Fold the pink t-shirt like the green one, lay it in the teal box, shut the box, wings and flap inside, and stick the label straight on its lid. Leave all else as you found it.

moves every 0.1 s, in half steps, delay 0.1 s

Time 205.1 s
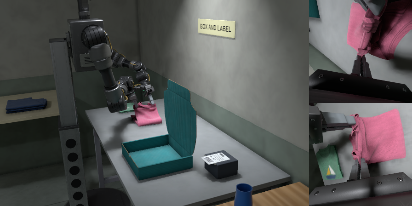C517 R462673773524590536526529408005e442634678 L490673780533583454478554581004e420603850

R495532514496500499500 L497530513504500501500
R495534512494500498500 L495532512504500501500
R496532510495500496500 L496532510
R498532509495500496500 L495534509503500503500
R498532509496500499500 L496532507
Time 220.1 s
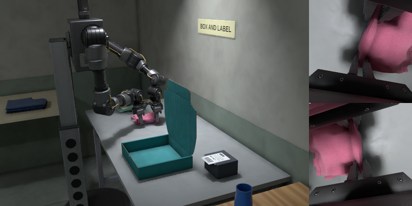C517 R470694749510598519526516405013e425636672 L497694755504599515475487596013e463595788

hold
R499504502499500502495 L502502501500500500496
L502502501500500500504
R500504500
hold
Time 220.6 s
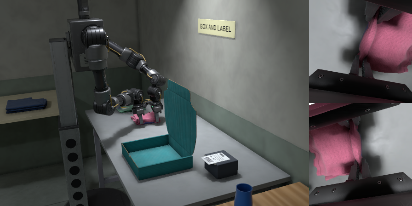C517 R470694749510598519526516405009e425636673 L497694756504599515475487596010e463595788

R501504498500500500495 L502502501500500500490
R500504500500500500495
R500506497
hold
hold
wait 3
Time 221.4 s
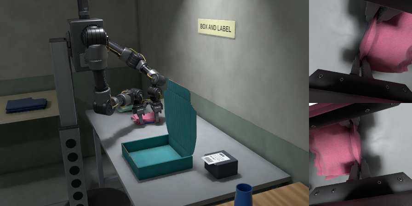C517 R470694750510598519526516405007e425636673 L497694756504599515475487596007e463595788

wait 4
R500488497497498500500 L502486504497496500500
R501472498496496499500 L502472507497494500500
R503460500494496498500 L503462508497494500500
R503458503494494498500 L502462507499494502500
R504460501497494497500 L502460507499494502500
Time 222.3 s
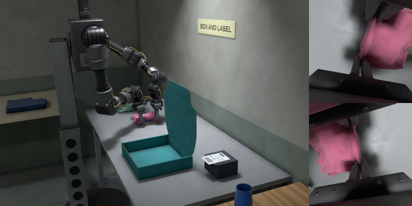C517 R471688750511598517528513405007e428636672 L497688757503599513472488595007e464593792

R504462498497492497500 L501462508497492503500e513476522
R504464498497490497500 L502464510496488502500e516470524
R507466501497484495500 L503466508494484500500e516466524
R508468499498480493500 L502468510494480500500e514466526
R510470495499478492500 L502468510494476500500e513466525
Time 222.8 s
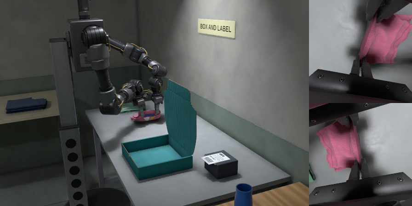C517 R472679750513598515538510408007e434636671 L498679759501599510463491592007e467587798

R512470492499478492500 L502470510493476502500e512468526
R514470491499476492500 L502470513493476502500e510468528
R515472489499474492500 L502472513493474502500e509468526
R515474489501474490500 L504472514494474500500e509466526
R518474489501474490500 L502474513494474500500e506470527
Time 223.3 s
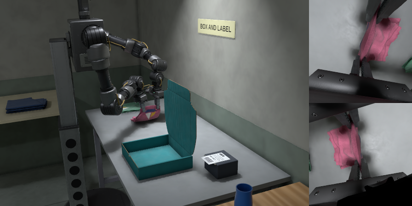C517 R475673748516597518554506416007e436636669 L498673762499600505446495584007e470579805

R519474487501474490500 L501474511493474502500e503478527
R519472487501474490500 L502472510493472502500e501476530
R518472489501474490500 L504472511493472499500e502470531
R518472492498474490500 L502470510491474498500
R518470492495474488500 L501470508491476495500
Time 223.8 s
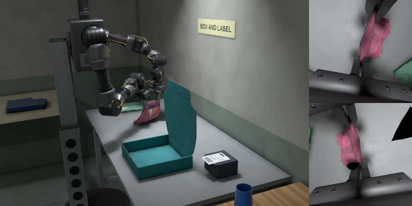C517 R480665745520595523573501432007e434637667 L499665765499600498427500568007e471572812

R519468493495476485500 L502468507489476491500
R519468493495476485500 L501470508489476488500
R522470493495476485500 L501470508488476487500
R522470493495476485500 L501472508488476487500
R522470493493476483500 L501470508486476488500
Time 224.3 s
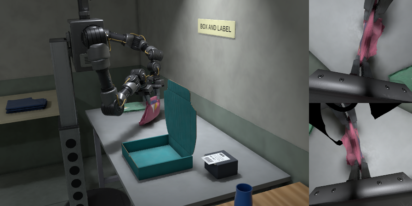C517 R485658743527593524585488449006e437636666 L499657766509599489415513551007e467569823

R521470494492474485500 L502470507488476489500
R522470496493474486500 L500472506489476488500
R522470496495476485500 L502472504489478488500
R522470496495476485500 L500470506488478487500
R522470496495476485500 L502470507488476487500
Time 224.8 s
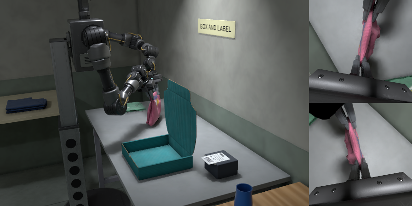C517 R491650742534591525592474469006e441636666 L499650768521596482409526532007e462569834

R521470497493476486500 L500470506489476488500
R520470499495478485500 L502470504489478488500
R521470500496478483500 L503470503492480485500
R521468500497480482500e525494487 L503472503495480485500
R520468499497482482500e529494483 L502472501497480482500
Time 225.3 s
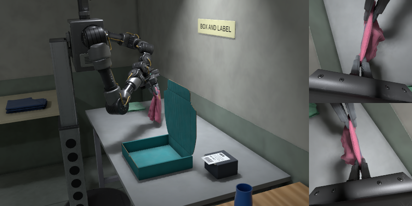C517 R496643742539588528592463487006e444635667 L499643769534591479408538513007e457569841

R520470499499482480500e528494480 L503470503499482480500
R520470502500482479500e524494481 L503470503500482479500
R517472502500484479500 L503470503502482480500
R517472502499484480500 L502472501502482480500
R518472500500484482500 L503472500500484482500
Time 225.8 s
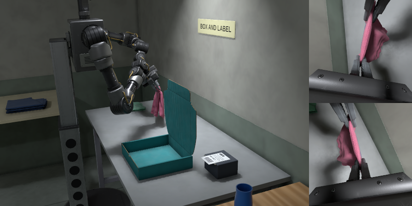C517 R500636742549580534585448501006e450633662 L500636769552584484415552499007e457568841

R520472502500484482500 L503474500500484482500e528470474
R519474503500486482500 L502476501502484483500e541450462
R517474502499486483500 L502474501502484483500e549440447
R517474502500486484500 L503476500500486484500e548436436
R514476502500486484500e509496489 L501478498500486484500e553432419
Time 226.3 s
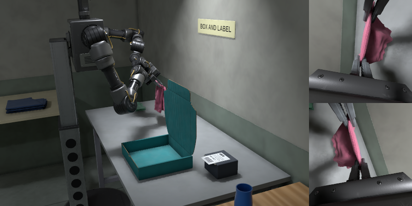C517 R505629743556573540575435512006e456631658 L500629769566575492425565488007e465560834

R513476503500488484500e516492485 L502478501500486484500e554424399
R514476502499488486500e519490485 L501478496501486487500e554408369
R514480502501488487500e512496489 L503480500501488487500e544402352
R509486502499492492500e507496492 L505484504502490491500e525428389
R503494500e504496495 L503492505501494496500e509468450
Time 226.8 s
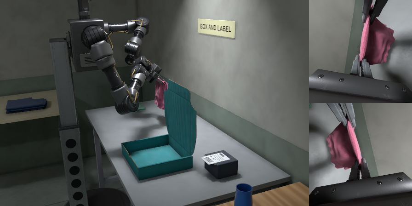C517 R509624744559566546565427520006e458631656 L500624769575566499435573481007e477540807

Re503498497 L500498506
Re503500497
Re501500498
Re501500498
Re501500498
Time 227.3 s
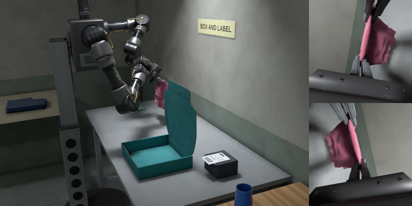C517 R509623744560565547564426521006e459630656 L501623770576565501436574479007e478536801

Re501500498
hold
hold
hold
hold
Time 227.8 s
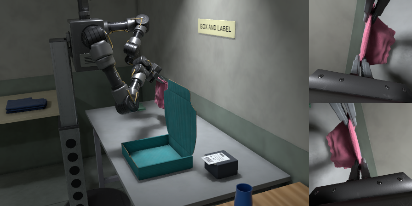C517 R509623744560565547564426521006e459630656 L501623770576565501436574479007e478536801

hold
hold
hold
hold
hold
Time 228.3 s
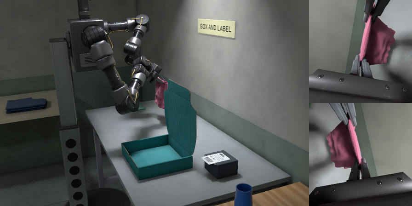C517 R509623744560565547564426521006e459630656 L501623770576565501436574479007e478536801

hold
hold
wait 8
B494500500
B482500500
B467500500
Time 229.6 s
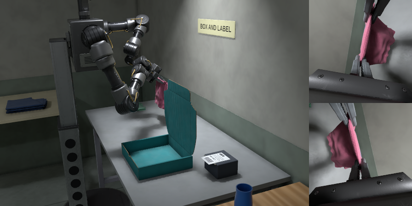C517 R508623743560565547564426521006e458630656 L500623769576566501436574479007e477536800

B455500500
R486492495 B446500500
B442500500
B443500499
B448500499
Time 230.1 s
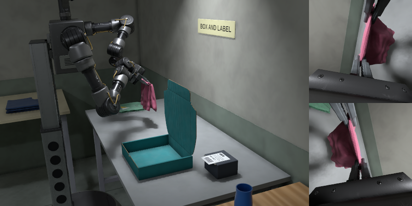C517 R481622735560565547564426521006e435630649 L473622761576565501437575480007e454536793

B458500500
B472500500
B486500500
B497500497
B501500492
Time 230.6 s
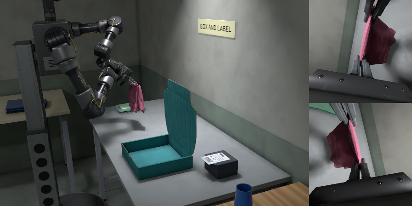C517 R465622730560565547564426521006e416630643 L457622755576565501437575480007e436536787

B501500484
B500500477
L494496495 B500500470
B500500464
R501500496 B500500457
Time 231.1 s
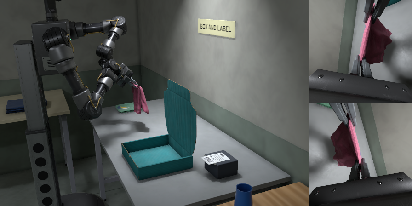C517 R468623720564565542565426516006e412630638 L462623746576565495435574485007e441536781

B500500451
L503500500 B500500445
B500500440
B500500435
B500500431
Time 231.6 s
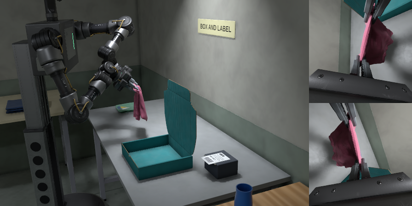C517 R469623695570565528567426503006e397631627 L468623722573565480433574498007e453536761

B500500427
L503500500500502500500 B500500423
B500500421
R498498499 B500500419
B500500417
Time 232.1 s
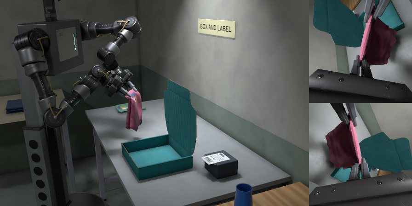C517 R461623660576565507565426484006e373631615 L468623686564565459435574517007e465536730

B500500416
B500500415
L499500502 B500500416
B500500415
B500500418
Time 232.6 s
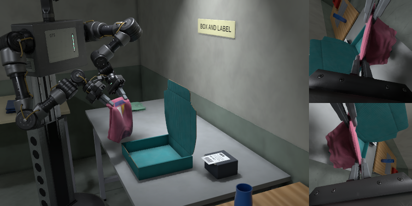C517 R441623626574565483557426464006e344631611 L455623649548565441444574537007e467536691

B500500420
B500500423
B500500426
B500500428
B500500433
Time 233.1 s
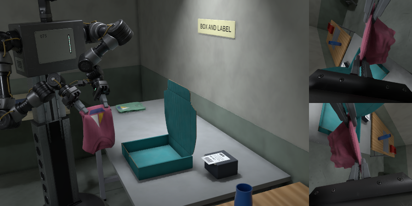C517 R416623603567565464545426450006e316631615 L436623621531565431456574550007e457536656

B500500438
B500500444
B500500449
B500500455
L503498503 B500500462
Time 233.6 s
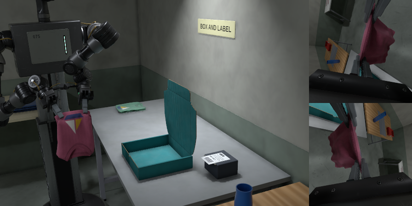C517 R391623590557565450533426441006e296631624 L415623603514565425468574559007e443536631

B500500468
R502500501 B500500474
B500500481
L502500501 B500500488
R503498500 L503500503
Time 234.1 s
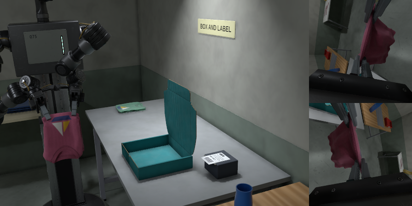C517 R378623586551565444526426438006e287630630 L403623596506565424475574562007e434536621

B504500500
B511500501
B519500501
L502504494501500498500 B528500500
L501504493 B535500500
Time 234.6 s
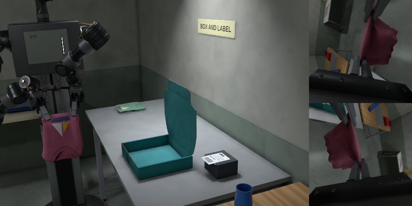C517 R379622581550565443525426438006e288630626 L404622591505565424476575562007e435536616

R500504494 B542500500
B548500501
L502500501500500500500 B555500501
B559500500
B564500500
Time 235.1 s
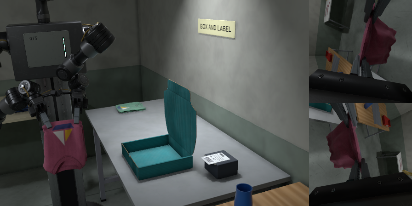C517 R388623557550565443525426438006e297630604 L414623567506565424476575562007e442536594

B566500500
B569500500
B570500500
B572500501
B571500501
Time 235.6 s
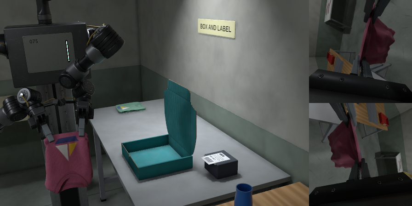C517 R402623522550565443525426438006e310630570 L427623532506565424475574562007e455536560

B570500500
B567500500
B564500500
B559500500
B554500500
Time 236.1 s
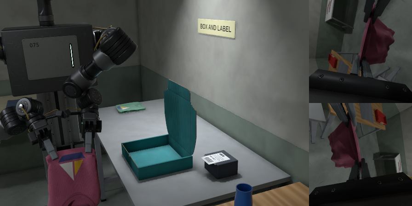C517 R415623487550565443525426438006e323630535 L441623497506565424475574562007e469536525

B549500501
B543500501
B536500500
B528500500
B521500500
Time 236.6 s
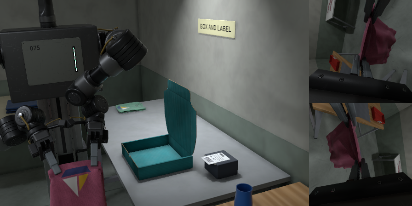C517 R424623465550565443526426438006e333630512 L449623475506565424475574562007e478536502

B512500500
hold
hold
hold
hold
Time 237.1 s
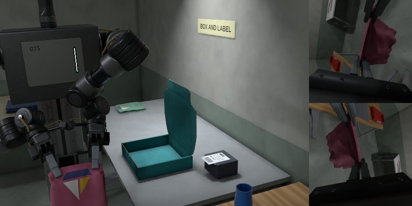C517 R426623462551565443526426438006e335630506 L451623472506565424475574562007e480536496

hold
R501502498500500500500
R500500500 L500500500
hold
hold
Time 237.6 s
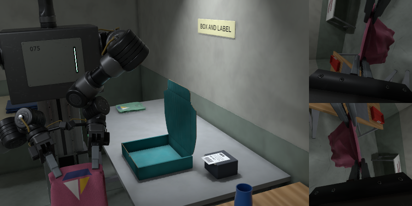C517 R426623461551565443526426438006e335630506 L451623472506565424475574562007e480536496

hold
hold
hold
hold
hold
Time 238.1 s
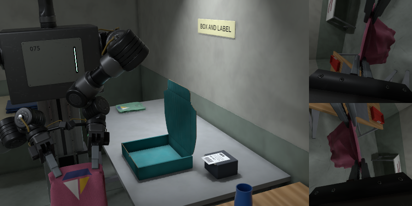C517 R426623462551565443526426438006e335630506 L451623472506565424475574562007e480536496

hold
hold
hold
hold
hold
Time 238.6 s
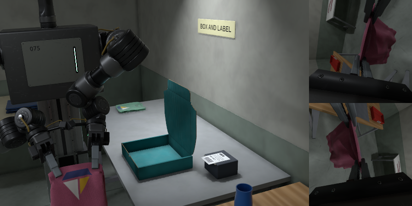C517 R426623462551565443526426438006e335630506 L451623472506565424475574562007e480536496

hold
hold
hold
hold
hold
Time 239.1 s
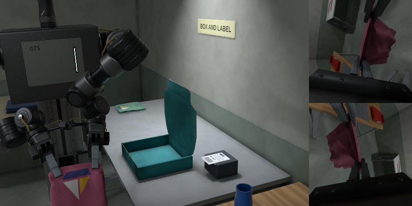C517 R426623462551565443526426438006e335630506 L451623472506565424475574562007e480536496

hold
hold
hold
hold
hold
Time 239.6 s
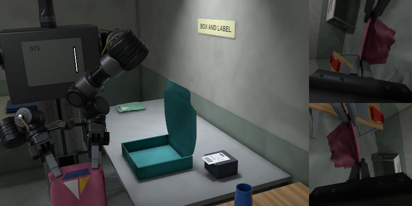C517 R426623462551565443526426438006e335630506 L451623472506565424475574562007e480536496

hold
hold
hold
hold
R500488500 L500488500e493484499
R500478500 L500478500e484466500
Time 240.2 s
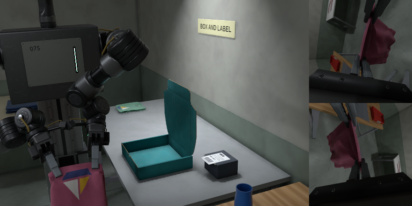C517 R426623462551565443526426438006e335630506 L451623472506565424475574562007e480536496

R500472500 L499472502e483456501
R499472502 L500474503e485460502
R499482502 L500482503e490474502
Le499488502
R500498497
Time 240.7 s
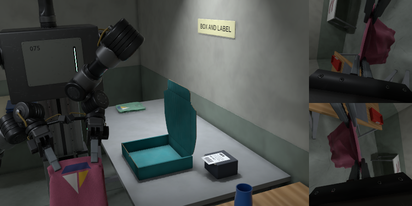C517 R426618462551565443526426438006e340632510 L451617472506565424475574562007e477528497

hold
L500500500
hold
hold
B500500501
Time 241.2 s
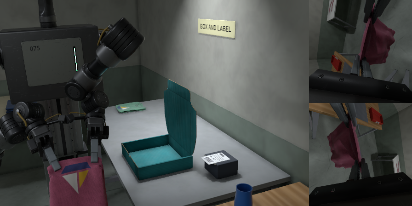C517 R426617462551565443526426438006e341631509 L451617472506565424475574562007e477527497

B500500505
B500500512
B500500519
B500500526
L503500503 B500500533
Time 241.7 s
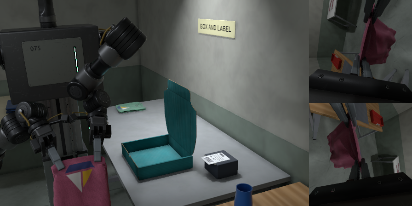C517 R428617462552565444527426439006e343631508 L453617473508565424474574562007e480527499

R502500501 L503500503500500500500 B500500539
B500500544
B500500551
R502498501 B500500556
B500500561
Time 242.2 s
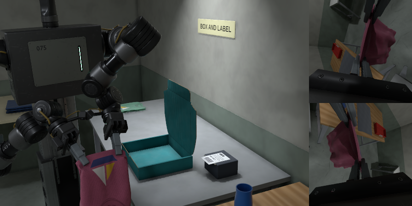C517 R445618469559565452535426443006e355631501 L468617483518565426465574557007e491527514

B500500566
B500500569
L502498501 B500500573
B500500578
B500500581
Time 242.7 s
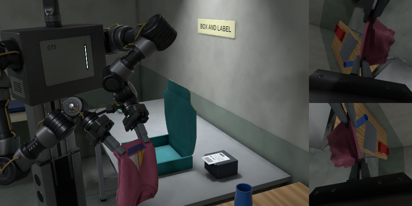C517 R471617485569565468548426453006e376631494 L490618504535565433453574547007e505527541

R500500503 L500500503 B500500582
B500500583
B500500585
B500500585
B500500585
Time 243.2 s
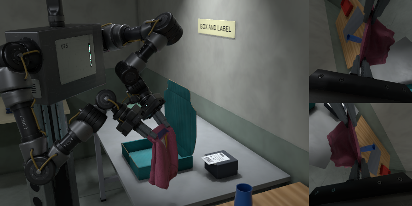C517 R497618513575565491560426470006e404631492 L509617537554565447441574531006e513527577

B500500584
B500500584
B500500581
B500500579
B500500575
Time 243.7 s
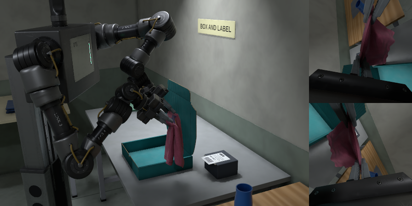C517 R514618553574565517567426492006e431631500 L517617580569565468434574509006e508527615

B500500572
B500500567
B500500564
B500500557
R500500497 B500500553
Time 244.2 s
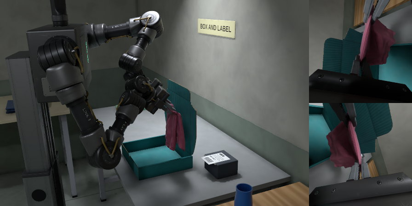C517 R517618586567565536566426510006e451631513 L513617612575565488434574491006e495527644

B500500548
B500500541
L500500497 B500500534
B500500529
R500498497 B500500522
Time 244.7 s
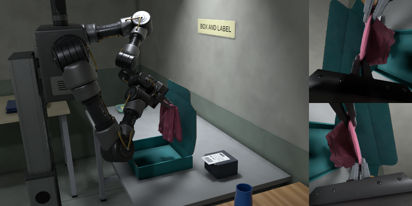C517 R515618605561565546564426520006e462631524 L507617631576565500436574481006e483527660

B500500514
R500500497 L501498498 B500500507
hold
hold
L500500500
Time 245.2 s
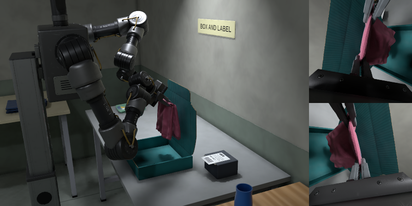C517 R513618612558565550563426524006e464631528 L504617637576565504437574477006e479527664

hold
hold
L500500500500500500500
hold
hold
